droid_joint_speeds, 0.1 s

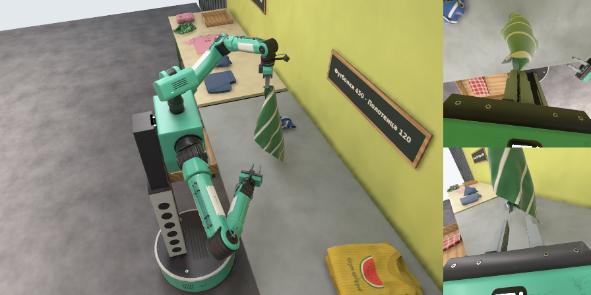R joints 21 79 -64 139 -98 -15 149, 400 -166 1087, 56 82 -10, 82 -57 0, 29. L joints 121 27 -88 91 118 -104 48, 538 88 1404, 1 0 -100, -34 -94 0, 2. Torso joints 761. Base. Camera 28 -1268 2297, 13 73 -68, 97 -23 -6

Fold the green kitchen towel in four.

[0.00, -0.01, 0.01, -0.01, 0.03, 0.02, -0.02, 0.74, -0.01, 0.00, 0.00, -0.01, -0.01, 0.00, -0.01, 1.00, 0.000, 0.097, -0.145, 0.00]
